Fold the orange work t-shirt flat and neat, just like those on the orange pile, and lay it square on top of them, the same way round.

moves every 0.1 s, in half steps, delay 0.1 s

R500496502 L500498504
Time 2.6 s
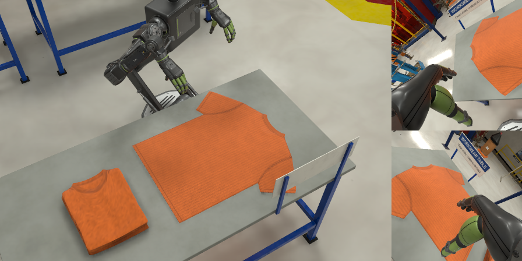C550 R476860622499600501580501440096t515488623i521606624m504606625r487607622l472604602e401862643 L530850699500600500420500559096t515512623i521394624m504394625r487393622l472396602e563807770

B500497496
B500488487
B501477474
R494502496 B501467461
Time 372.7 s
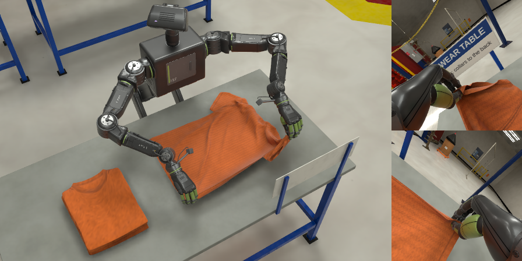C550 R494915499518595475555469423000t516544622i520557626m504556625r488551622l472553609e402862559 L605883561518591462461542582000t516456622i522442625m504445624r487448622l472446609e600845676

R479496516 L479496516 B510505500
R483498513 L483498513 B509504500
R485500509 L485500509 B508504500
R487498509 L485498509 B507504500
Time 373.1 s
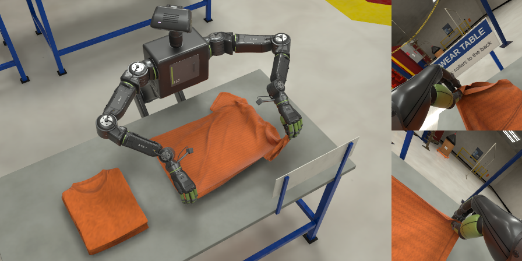C550 R494915499518595475555469423000t516544622i520557626m504556625r488551622l472553609e402862558 L605882561518591462461542582000t516456622i522442625m504445624r487448622l472446609e604845675

R488496507 L489496509 B506503500
R492498507 L492498507 B504502500
R494498504 L494498504
B501501500
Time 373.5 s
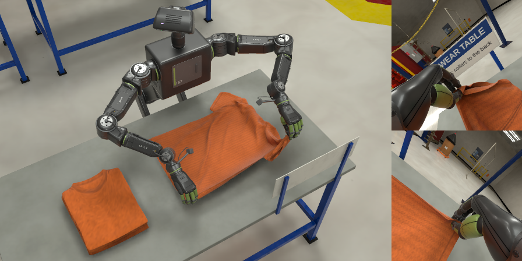C550 R494915499518595475555469423000t516544622i520557626m504556625r488551622l472553609e402861558 L606882561518591462461542582000t516456622i522442625m504445624r487448622l472446609e606845675

R496496502 L496496502
hold
hold
hold
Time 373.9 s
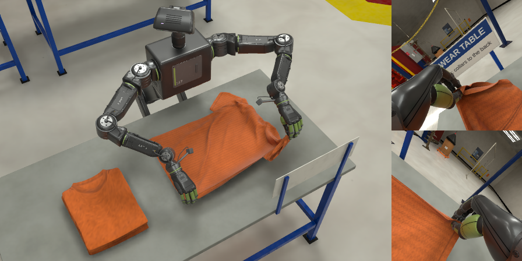C550 R494915499518595475555470423000t516544622i520557626m504556625r488551622l472553609e402861558 L605882561518591462461542582000t516456622i522442625m504445624r487448622l472446609e606845674

hold
hold
L502500500
R500500500 L504504498
R502502498 L507510491
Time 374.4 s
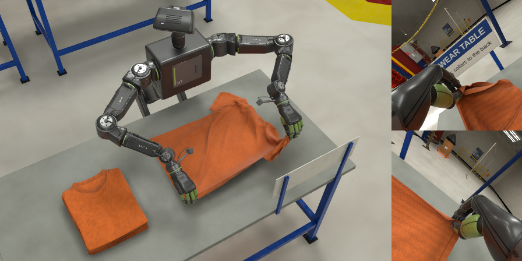C550 R494915499518595475555469423000t516544622i520557626m504556625r488551622l472553609e402861558 L606883561518591462461542582000t516456622i522442625m504445624r487448622l472446609e606845674

R504504498502500502500 L511516487498498498500
R504506498 L515524483
R504508496 L519530479498498500500
R506510494502500502500 L520536474496496498500
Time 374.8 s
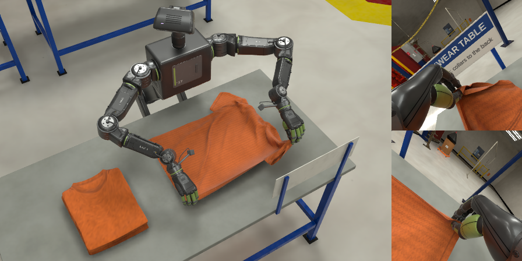C550 R495917498517596476556471422000t516544622i520557626m504556625r488551622l472553609e404862557 L609889556519590461460543581000t516456622i522442625m504445624r487448622l472446609e605848670

R508508493 L522540472
R506508494502500502500 L524542470498498498500
R506510494 L526542470496496498500
R506508494502500502500 L524542472
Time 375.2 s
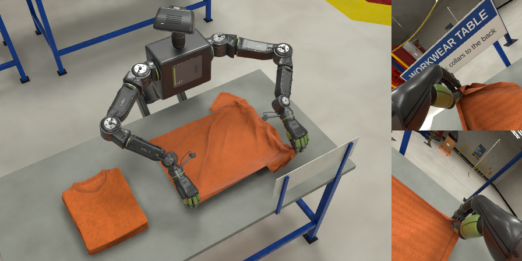C550 R497920496516596478556473422000t516544622i520557626m504556625r488551622l472553609e407863556 L615898550521589460459545579000t516456622i522442625m504445624r487448622l472446609e604854664

R506508496502500502500 L522544474496498498500
R506508494502500502500 L522544474496496498500
R506508496504500502500 L522544474496496498500
R506506496 L522546472
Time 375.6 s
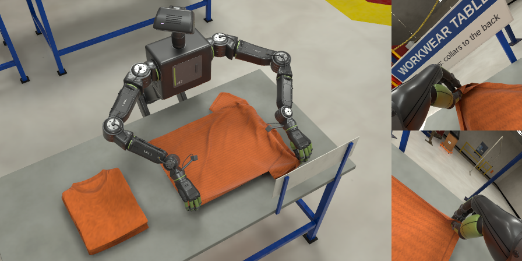C550 R498922495514597480557476421000t516544622i520557626m504556625r488551622l472553609e409863556 L619907544522588458458547577000t516456622i522442625m504445624r487448622l472446609e602859659

R504506496502500502500 L522544474498496498500
R504506496 L519540479496496498500
R504504498502500502500 L515534483
R502504500 L511526485498498498500e481538481
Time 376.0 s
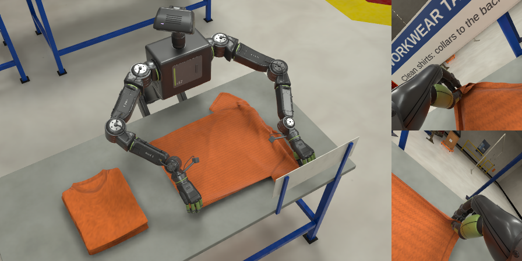C550 R499924493513597482557478421000t516544622i520557626m504556625r488551622l472553609e412863555 L624918538524587457457549576000t516456622i522442625m504445624r487448622l472446609e598866652

R500500500 L509518489e481550487
R500500500 L508514497498498498500e484550497
R500500502500500502500 L506508500e486538499
hold
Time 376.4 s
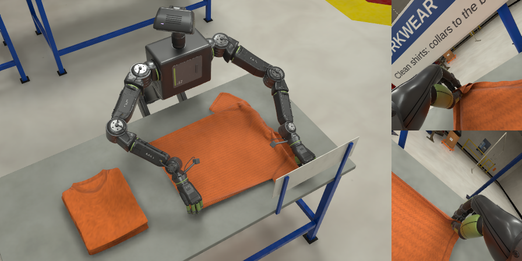C550 R499924493512598483557479421000t516544622i520557626m504556625r488551622l472553609e413863555 L626922536525587457456550575000t516456622i522442625m504445624r487448622l472446609e595876650

hold
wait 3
L500498502
R502496502
L500498502
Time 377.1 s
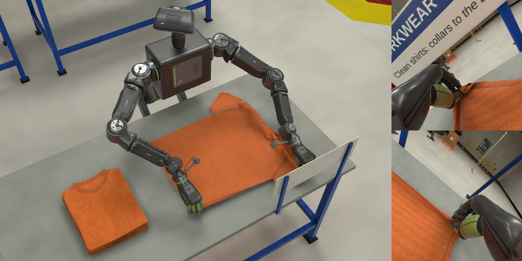C550 R499925493512598483557479421000t516544622i520557626m504556625r488551622l472553609e413863554 L626922536525586457456550575000t516456622i522442625m504445624r487448622l472446609e594878650

hold
hold
L500498502502500500500
L502498500502500502500t500492497i499509497m501501500r500497500l500497500
L502498500502500502500t499505501i499500499m501495501r500491500l500492500
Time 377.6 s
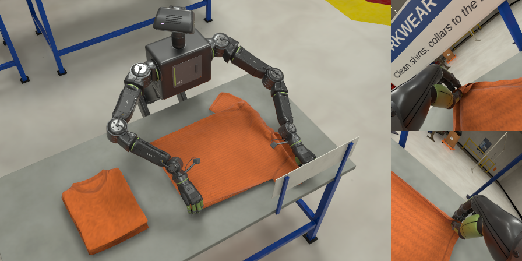C550 R500924493512598483557479421000t516544622i520557626m504556625r488551622l472553609e413863554 L627922536525587457456549575000t516456622i522442625m504445624r487448622l472446609e594878649

L500498500504500502500t499512502i499496500m500493501
L500498500t499519502i499490500m500489500r500488500l500491500
L500500500502500502500t499512501i500493500m500494500r500494500l500493500
L500500500504500502500t500510501i500492500m500493500r500492500l501491500
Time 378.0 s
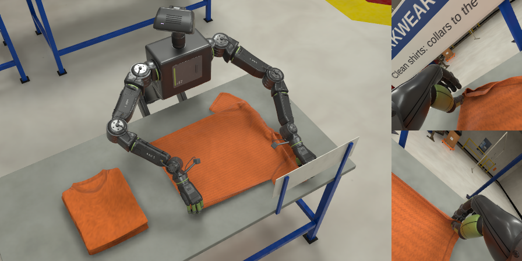C550 R500924493512598483557479421000t516544622i520557626m504556625r488551622l472553609e413863554 L627923535524588460455547576022t515472624i521435625m504434625r487435622l472435609e594876648

L500498500504500502500r500494500l500493500
L500498500502500502500t500506500i500494500m500494500r500493500l500493500
L498500500502500502500
L498498502502500502500t500502500
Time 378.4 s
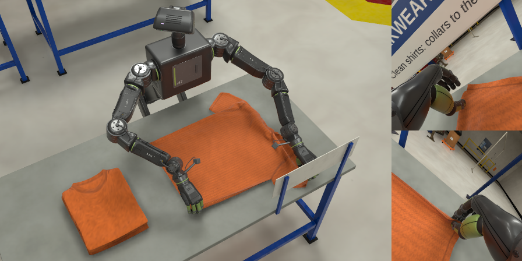C550 R500924493512598483557479421000t516544622i520557626m504556625r488551622l472553609e413863554 L627923535523589461455545577034t515478624i521429625m504429625r487428622l472426610e593875646

L498494504502498502500t500501500i500499500m500499500l500498500
L500488504502494502500i500499500
L498484504502490504500
L494480506502486506500
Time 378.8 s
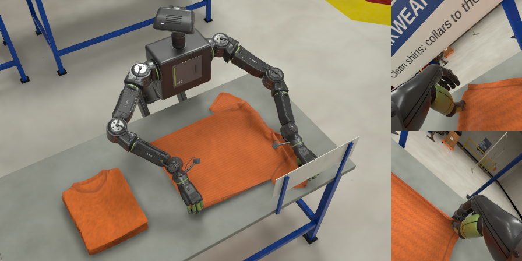C550 R500924493512598483557479421000t516544622i520557626m504556625r488551622l472553609e413863554 L627922535522591464450542576037t515479624i521427625m504427625r487427622l472424610e593873646

L495476510502484506500t500501500i500499500m500499500r500499500
L495474516505482508500
L493472521505480508500
L492468527505476510500
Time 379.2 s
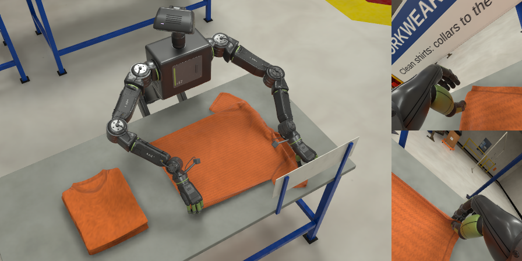C550 R500924493512598483557479421000t516544622i520557626m504556625r488551622l472553609e413863554 L626917538522593469440538570039t515480624i521426625m504426625r487426622l472424610e594871646

L490468533507474512500t500501500m500499500r500499500l500499500
L489470539507472512500
L489472543507472510500
L489474549509474511500
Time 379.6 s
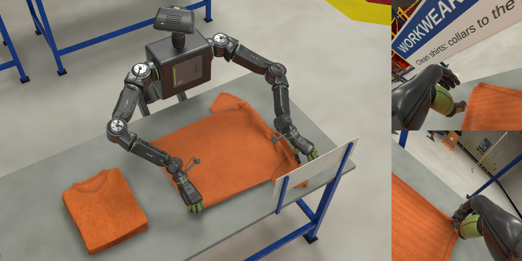C550 R500924493512598483557479421000t516544622i520557626m504556625r488551622l472553609e413863554 L624911545520595477424530558040t515481624i521426625m504425625r487425622l472423610e596868648

L488476555509474511500i500499500
L486478559507472512500
L486482563507472512500t500501500r500499500l500499500
L487484569507474512500
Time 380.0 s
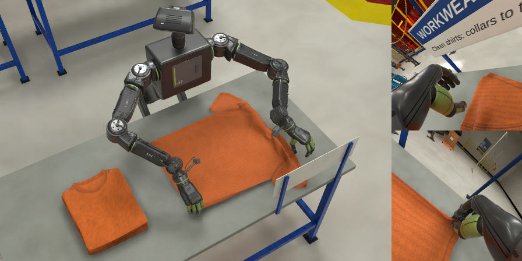C550 R500924493512598483557479421000t516544622i520557626m504556625r488551622l472553609e413863554 L621906558515598485411520541041t515481624i521425625m504425625r487425622l472423610e598865652

L487486573507474512500
L485490577509474511500
L486492581509474511500t500501500i500499500m500499500l500499500
L488496581507474512500
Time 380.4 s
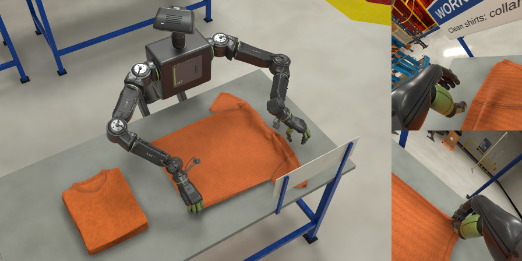C550 R500924493512598483557479421000t516544622i520557626m504556625r488551622l472553609e413863554 L617904574509599493403511523041t515482624i521425625m504425625r487424622l472422610e602863658

L489500575507476510500
L491502567507480510500
L490502559505484508500i500499500m500499500r500499500
L494502551504486506500
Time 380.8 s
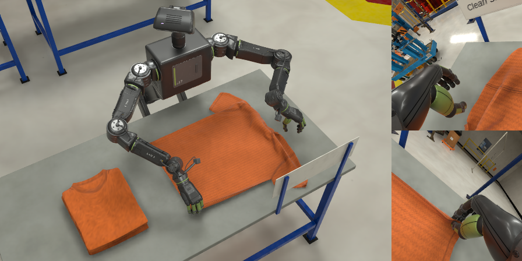C550 R500924493512598483557479421000t516544622i520557626m504556625r488551622l472553609e413863554 L615904590503600497400503507043t515482624i521424625m504424625r487424622l472422610e604863667

L495502538504490506500
L496500524502494504500
L497500516502496502500
hold
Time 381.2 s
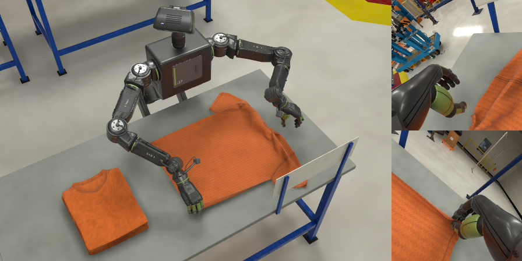C550 R500924493512598483557479421000t516544622i520557626m504556625r488551622l472553609e413863554 L614905597500600499400500500044t515482624i521423625m504423625r487423622l472422610e605863672

hold
hold
L492498505500498500500t500501500r500499500l500499500
L485500509
L473504516500496500500e502492504
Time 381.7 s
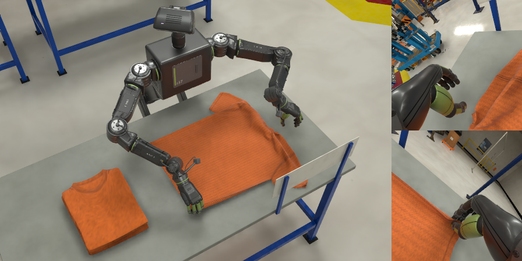C550 R500924493512598483557479421000t516544622i520557626m504556625r488551622l472553609e413863554 L613905598500600500400500499044t515483624i521423625m504423625r487423622l472421610e605863672

L464508523500492500500t500501500i500499500m500499500l500499500e502486502
L454512527500490500500e502486502
L448518530500490500500t501502500i500499500m500499500r500499500l500499500e502478498
L450524530500488500500m500499500e499478490
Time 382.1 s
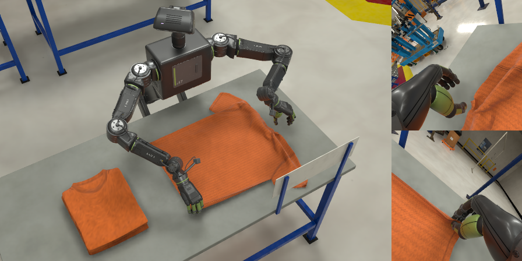C550 R500924493512598483557479421000t516544622i520557626m504556625r488551622l472553609e413863554 L604908603500600500400500493046t514483624i521423625m504423625r487422622l472420610e606861673

L454526527500488500500t500501500e499486490
L458532525500488500500e497492484
L464536523502488502500i500499500m500499500r500499500l500499500e497494482
L469538518502488502500e497494480
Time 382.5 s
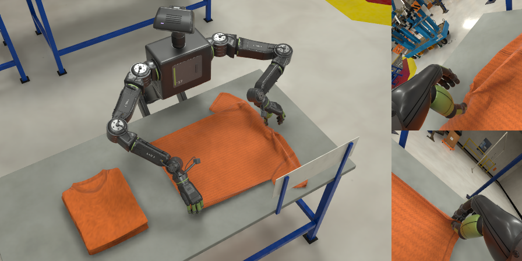C550 R500924493512598483557479421000t516544622i520557626m504556625r488551622l472553609e413863554 L594915608501600499401500483048t515485624i521422625m504422625r487421622l472420610e606857671

L473542516500488500500e494498476
L479538512500490500500e494500478
L487530509500492500500t500501500i500499500l501499500e495496480
L492522507e495494484
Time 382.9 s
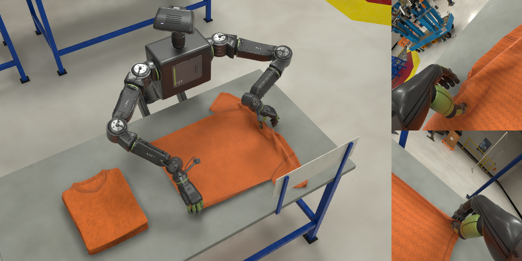C550 R500924493512598483557479421000t516544622i520557626m504556625r488551622l472553609e413863554 L589924611500600500403500475048t515485624i521422625m504421625r487421622l472419610e605857666

L496514504500498500500e497494490
L498504502500498502500
hold
L500498502500500500500
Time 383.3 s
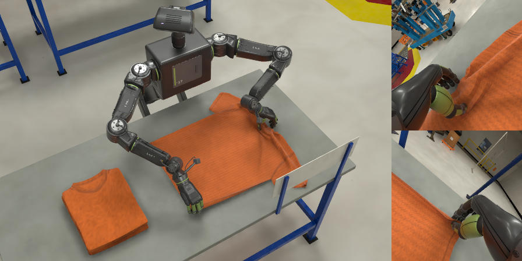C550 R500924493512598483557479421000t516544622i520557626m504556625r488551622l472553609e413863554 L588927612500600500404500473049t515485624i521421625m504421625r487421622l473418610e604855664

Lt500499500r500504500l500504500
Lt501493500i500503500m500502500r500505500l500506500
Lt501486498i500507499m500504499
Lt501482497i500509499m500505499r500503500l500503500
Lt501485497i500509499m500506499r500504500l500504500
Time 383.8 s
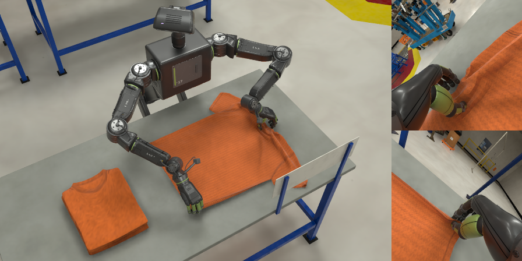C550 R500924493512598483557479421000t516544622i520557626m504556625r488551622l472553609e413863554 L588927612500600500404500473040t516479624i521424625m504423625r487425622l473423610e604855664

Li500507499m500506499r500505500l500505500
Lt500497500i500504500m500505500r500506500l500506500
Lt499513503i500495501m500499501r500498500l500498500
Lt499510503i500495501r501500500l500500499
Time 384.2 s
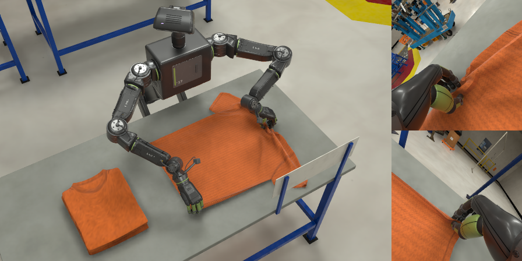C550 R500924493512598483557479421000t516544622i520557626m504556625r488551622l472553609e413863554 L588927612500600500404500473018t516465621i521434624m504430624r487431622l473429610e604855664

Lt499509502i500498501m500500501r500499500l500498500
Lt499501501i500503501m500503501r500502500l500502500
Lt500494499i500502500m500501500r500503500l500503500
Lt501486497i500505499m500503499r500504500l500505500
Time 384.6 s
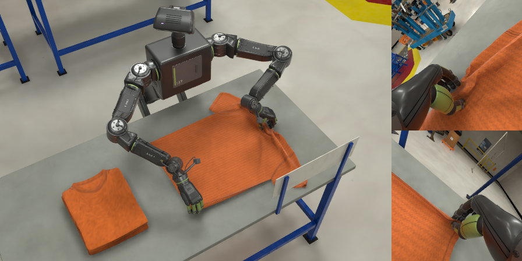C550 R500924493512598483557479421000t516544622i520557626m504556625r488551622l472553609e413863554 L588927612500600500404500473030t515475624i521430625m504430625r487430622l473428609e604855664

Lt501485496i500506498m500504498r500504500l500504500
Lt501489497m500504499
Lt500493498i500504499m500503500r500502500l500502500
Lt500499500i500501500m500501500r500502500
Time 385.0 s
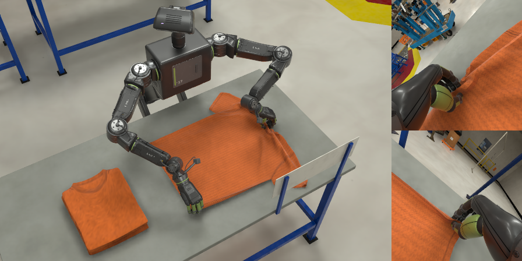C550 R500924493512598483557479421000t516544622i520557626m504556625r488551622l472553609e413863554 L588927612500600500404500473009t516459621i521437624m504434624r487435622l473433609e604855664

Lt499510503i500496501m500498501r500502500l500502500
Lt500504502i500499501m500500501r500502500l500502500
Lt500495499i500503500m500502500
Lt501489497i500506499m500504499
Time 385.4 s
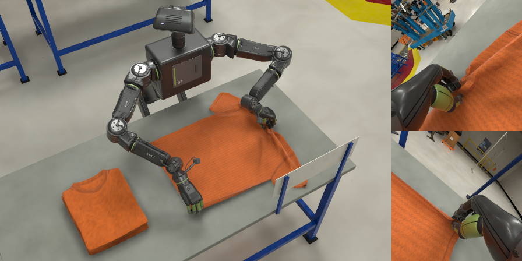C550 R500924493512598483557479421000t516544622i520557626m504556625r488551622l472553609e413863554 L588927612500600500404500473015t516464623i521435624m504434625r487437622l472435609e604855664

Lt501490497i500506499m500504499r500502500l500502500
Lm500503499
Lt500495498i500504499m500503499r500502500l500502500
Lt500494498i499505499r500502500l500502500
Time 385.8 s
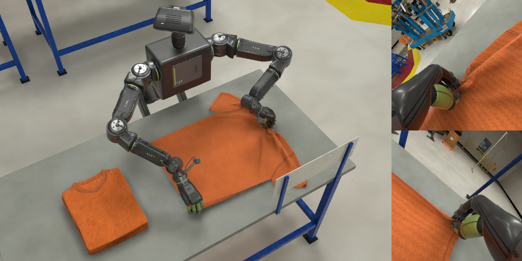C550 R500924493512598483557479421000t516544622i520557626m504556625r488551622l472553609e413863554 L588927612500600500404500473002t516456621i521440624m504438624r487440622l472438609e604855664

L498500502
Lm500502500
L500498500t501493498m500503500r500501500l500501500
Li500505498
L500496502t501492497i500506498r500502500l500502500
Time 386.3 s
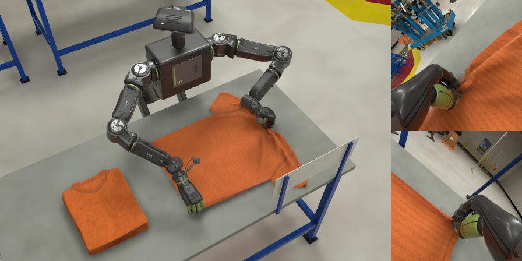C550 R500924493512598483557479421000t516544622i520557626m504556625r488551622l472553609e413863554 L588927611500600500404500473001t516456621i520441624m504439624r487441622l472440609e604855664

Lm500503499
hold
hold
L498496502500500498500
L498492502i500507498e497488490
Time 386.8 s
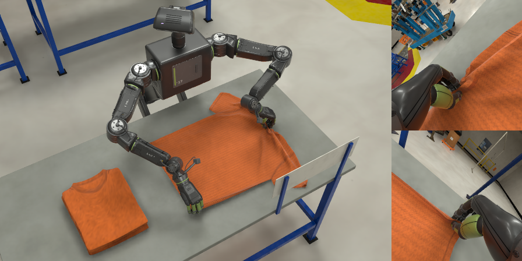C550 R500924493512598483557479421000t516544622i520557626m504556625r488551622l472553609e413863554 L588926612500600500404500473001t516456622i521440624m504440625r487443622l472441609e604855664

L498486500502500494500e495478484
L498480500503500492500r500501500e495478482
L498474498503500488500t501492497e490472475
L498468498503500486500e486462469
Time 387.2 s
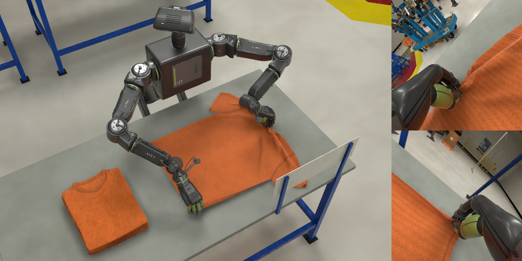C550 R500924493512598483557479421000t516544622i520557626m504556625r488551622l472553609e413863554 L588924611504600501404504473001t516456622i521441625m504440625r487443622l472441609e603852662

L496462498505500484500e481456463
L494456496507500481500e477452460
L494456496507500479500m500503499e473454458
L494454496505500480500e471454462
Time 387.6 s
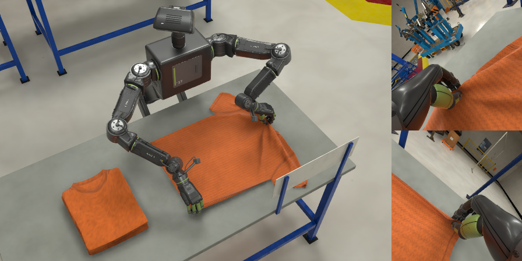C550 R500924493512598483557479421000t516544622i520557626m504556625r488551622l472553609e413863554 L588916610516599505405517474001t516456622i521441625m504440625r487444622l472441609e600842654

L494452496505500480500t501491497e467452462
L492454497507500479500l500501500e463450463
L492454495507500479500m501504499e459450463
L492454495505500482500i500508498r500501500e456450467
